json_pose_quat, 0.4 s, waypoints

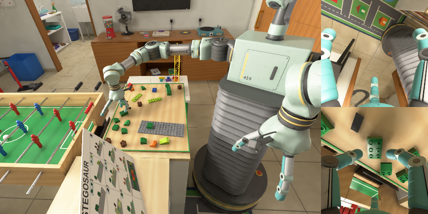R 432 -626 60, -1 0 -100, 72 69 0, 104, tips 0 -34 147, 29 17 147, -98 56 127. L 530 137 305, 0 0 -100, 0 -100 0, 142, tips 0 82 147, 71 -41 147, -71 -41 147. Base. Camera 894 92 708, -59 -51 -62, -62 78 -5
{"right": {"position": [0.432, -0.626, 0.060], "rotation": [0.004, -0.392, -0.920, 0.000], "gripper": 0.104, "thumb": [0.000, -0.034, 0.147], "index": [0.029, 0.017, 0.147], "middle": [-0.098, 0.056, 0.127]}, "left": {"position": [0.530, 0.137, 0.305], "rotation": [0.001, -1.000, 0.000, -0.002], "gripper": 0.142, "thumb": [0.000, 0.082, 0.147], "index": [0.071, -0.041, 0.147], "middle": [-0.071, -0.041, 0.147]}, "base": [0.000, 0.000, 0.000]}

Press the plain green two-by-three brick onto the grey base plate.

{"right": {"position": [0.432, -0.625, 0.052], "rotation": [-0.002, -0.397, -0.918, -0.001]}}
